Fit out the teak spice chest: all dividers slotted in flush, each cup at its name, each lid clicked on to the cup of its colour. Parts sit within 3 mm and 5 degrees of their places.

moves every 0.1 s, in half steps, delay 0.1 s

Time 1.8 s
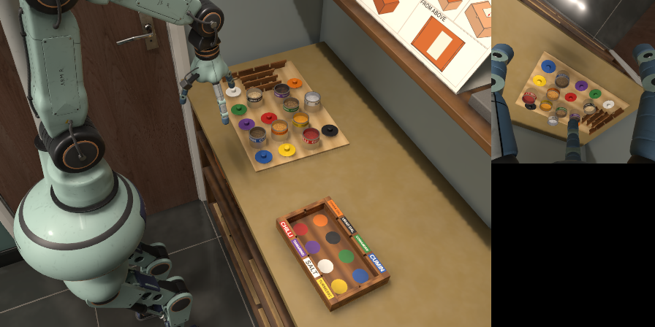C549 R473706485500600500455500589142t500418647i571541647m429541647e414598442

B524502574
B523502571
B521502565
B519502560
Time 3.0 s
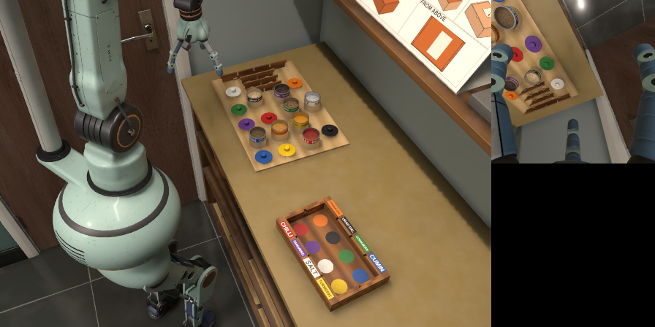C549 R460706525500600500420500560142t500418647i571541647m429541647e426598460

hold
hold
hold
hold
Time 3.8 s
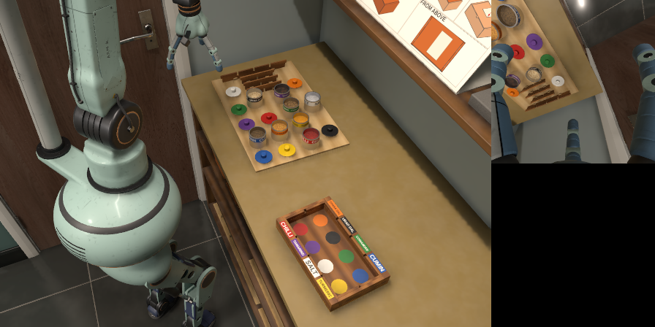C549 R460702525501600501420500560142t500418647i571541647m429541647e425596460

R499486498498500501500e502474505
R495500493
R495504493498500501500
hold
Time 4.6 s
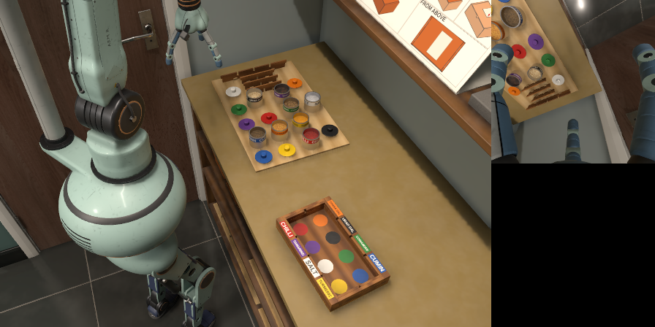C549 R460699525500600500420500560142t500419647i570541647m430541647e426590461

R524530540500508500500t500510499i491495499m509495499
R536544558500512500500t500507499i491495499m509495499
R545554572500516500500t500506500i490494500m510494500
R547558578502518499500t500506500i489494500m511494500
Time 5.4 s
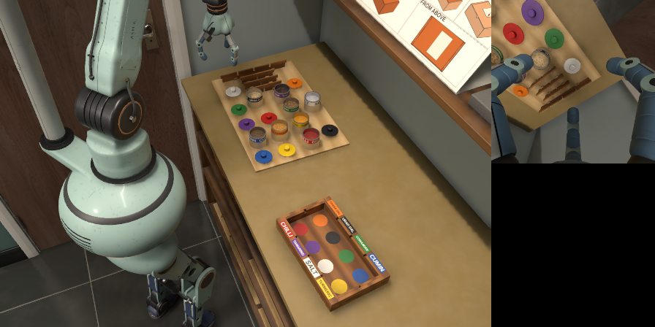C549 R477719552499600500434500576090t500441646i544525647m456525647e443602491

R546556576502516499500t500509500i490494500m510494500
R547556578501518497500t500509500i490494500m510494500
R547556578501518497500t500511500i490494500m510494500
R547556578502516499500t500512500i489494500m511494500
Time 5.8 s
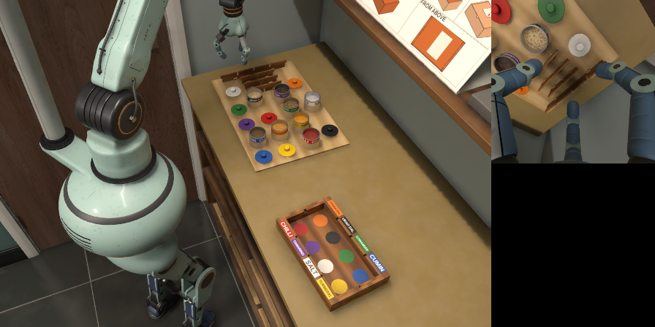C549 R487732569500600499445501583064t500453647i532518647m468518647e452617506

R546556576502516499500t500512500i489494500m511494500
R546556576502518499500t500512500i490494500m510494500
R546558576504518498500t500512500i495497500m505497500
R545562572504516498500t500512500i496498500m504498500
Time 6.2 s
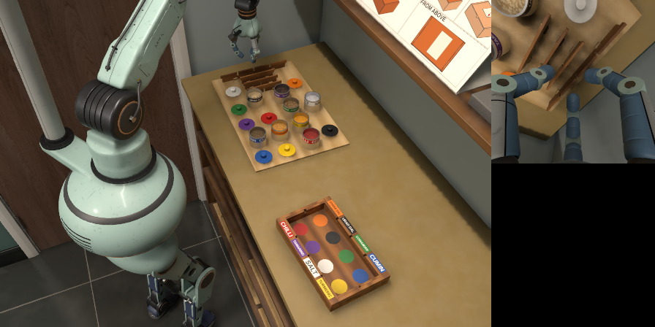C549 R497744586499600499456500590035t500468647i520511647m480511647e460637519

R536560556502514499500t500504500i497498499m503498499
R522554536502512499500t500506497i488493495m512493495
R511538519502508499500t500502499i498499499m502499499
R503516507t500508497i493496496m507496496
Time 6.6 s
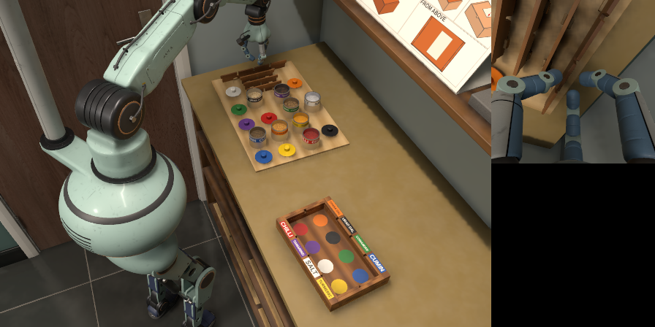C549 R504757597499600500465500594018t500478645i512507644m488507644e464660527

Rt500500501i505503502m495503502
Rt500501502
Rt500500501i499500500m501500500
R499502498t500499501i501500501m499500501
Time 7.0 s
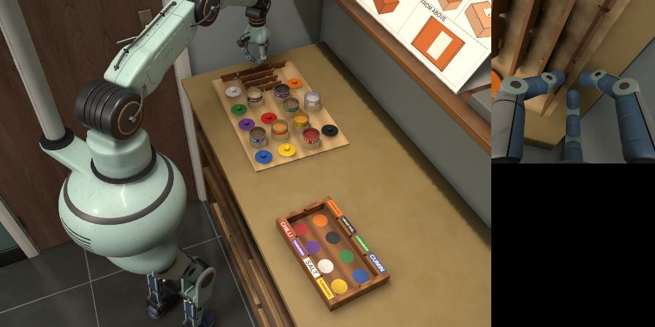C549 R504758597500600500466500594020t500480646i515509646m485509646e465662527

R497504493t500500501i502501501m498501501
R497512493t500500501
R498524496t500501500
R499530498t500506500i497498501m503498501
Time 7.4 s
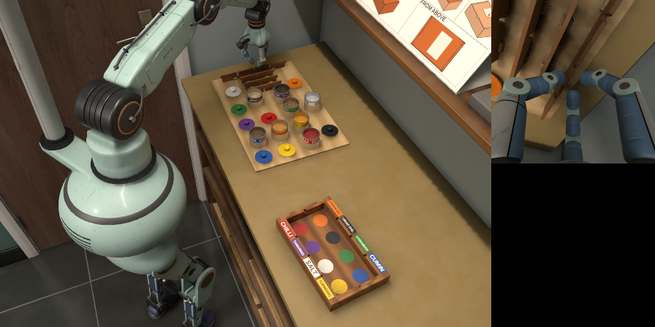C549 R504760596500600500466500594022t500480647i516509646m484509646e464661527

R500528500
R500520500t500505500i496498500m504498500
Rt500506500i495497500m505497500
Rt500506500i495497500m505497500
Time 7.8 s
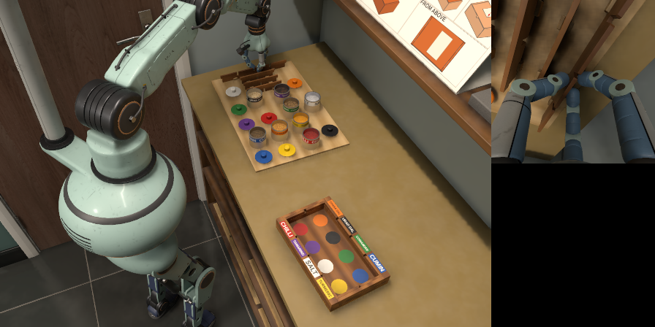C549 R504765596500600500466500594012t500486647i513507647m487507647e465665528

Rt500501500i495497500m505497500
Ri499499499m506496499
Rm506496499
Rt500512495i490493494m509494494
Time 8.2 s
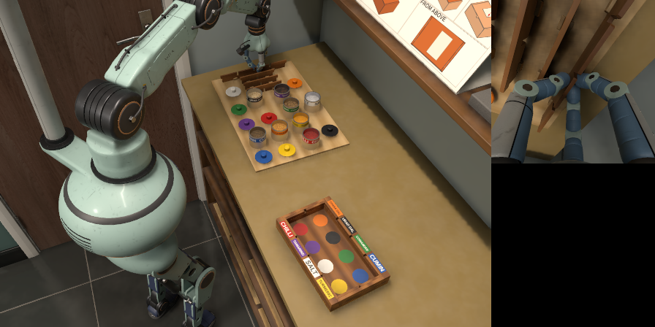C549 R504765596500600500466500594006t500487648i509506647m492505648e465665528

Rt500521489i479488486m517489486
Rt500526485i473484478m525484477
Ri475484480
Rt500523486i476484480m524484479
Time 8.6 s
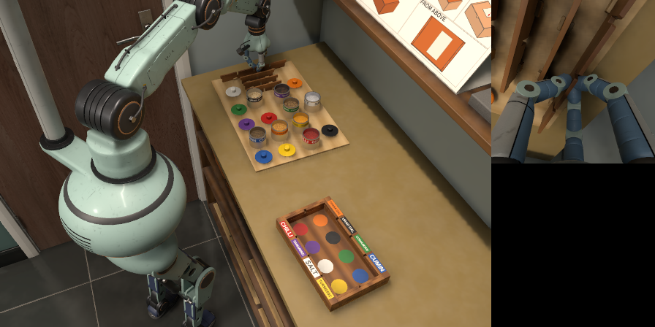C549 R504765596500600500466500594000t500490647i505505645m495505646e465665528

R501488502
R501466502
R502448490500504500500
R507438466500512500500
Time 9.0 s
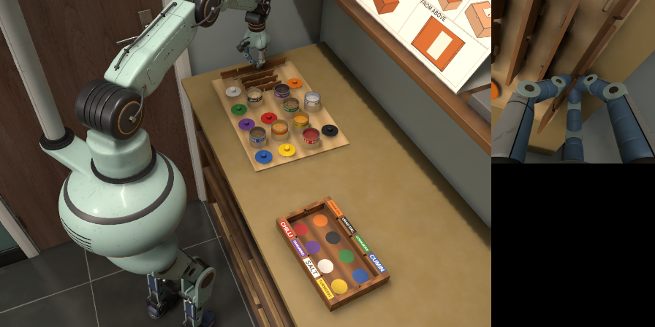C549 R504760596500600500466500594000t500490647i505505645m495505646e465663528

R515446439500518500500
R521462414500520500500
R524480400498522501500
R524492396498522501500
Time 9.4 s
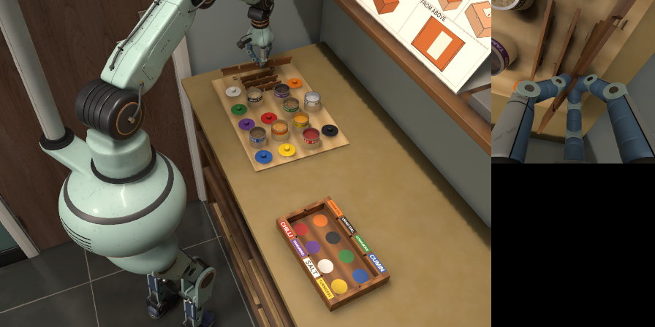C549 R507751581500600501479499598000t500490647i505505645m495505646e466645520

R524498396498522501500
R525498393498522501500
R526496395498522501500
R524496396500522500500
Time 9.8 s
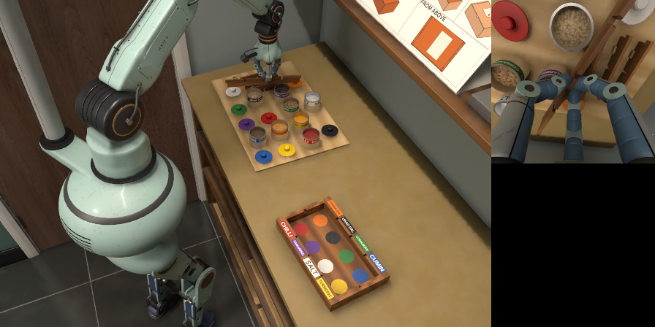C549 R513750557500600500496500600000t500490647i505505645m495505646e469632509

R524498396500522500500
R525498393498522501500
R526498395498522501500
R524498396498522501500
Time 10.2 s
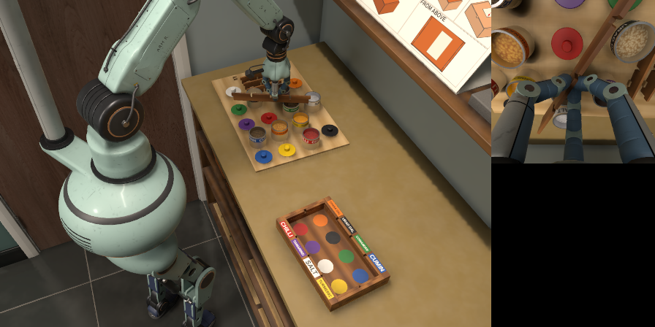C549 R518749534500600501513499599000t500490647i505505645m495505646e473624497

R524498396497522499500
R524498396497522499500
R524496396498522501500
R526498395498522501500
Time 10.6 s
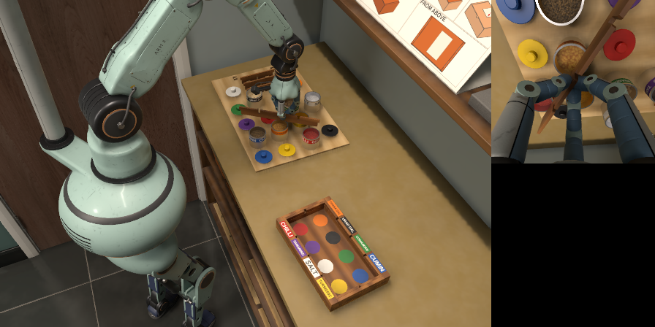C549 R524749510500600500530500595000t500490647i505505645m495505646e476619486

R524498396500522500500
R523498394500522500500
R525498393498522501500
R525498393498522501500
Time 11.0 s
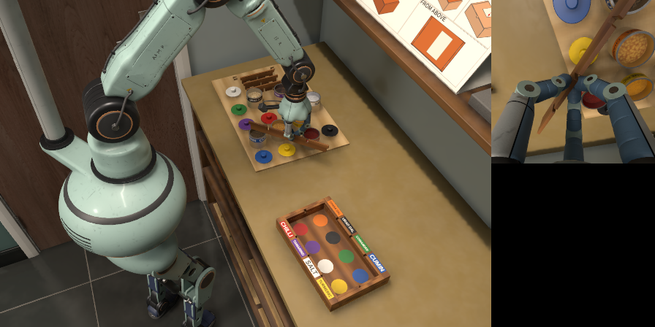C549 R529749487499600501546499589000t500490647i505505645m495505646e480617474

R524498396498520501500
R526498395497522499500
R526498395497522499500
R524498396500522500500
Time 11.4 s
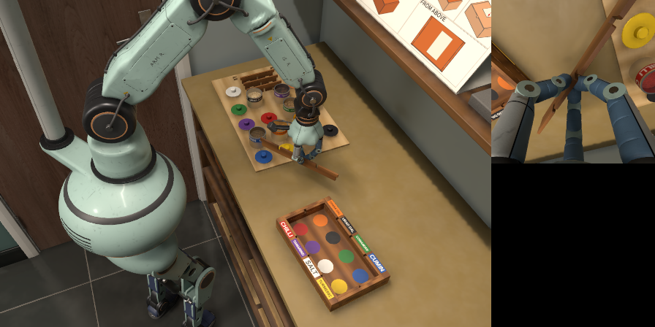C549 R535748464499600500560500580000t500490647i505505645m495505646e483616461

R524498396500522500500
R524498396498522501500
R524498396498522501500
R524500396497522499500
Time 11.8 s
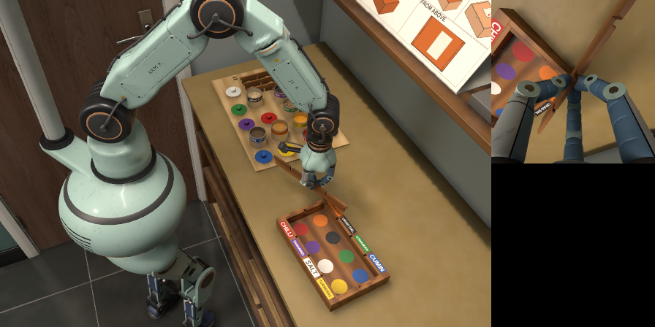C549 R541748440499600501573500569000t500490647i505505645m495505646e486618449

R524500396499522498500
R525498393500522500500
R524500396498522501500
R523506398498522501500
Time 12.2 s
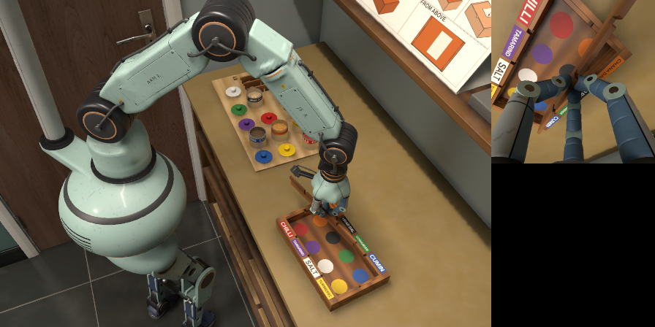C549 R546747417499600501583500556000t500490647i505505645m495505646e489622436

R521514412499518498500
R515526443499514498500
R507530471498510501500
R502522490
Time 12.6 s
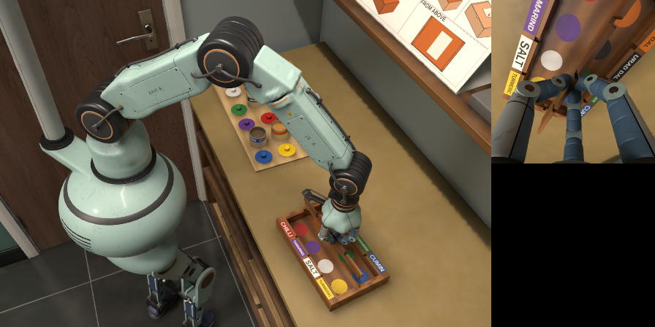C549 R550752401499600501590500544000t500490647i505505645m495505646e492629425

R501512497
R498506501499500498500
R498504501
hold
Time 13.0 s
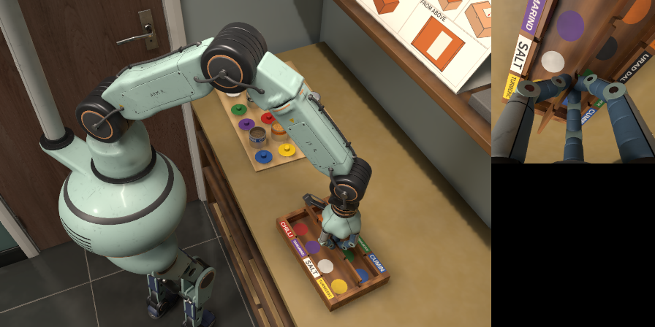C549 R550754400499600501590501543000t500490647i505505645m495505646e493632424

hold
hold
R503506503501498502500
R504514505501498506500
R502514504
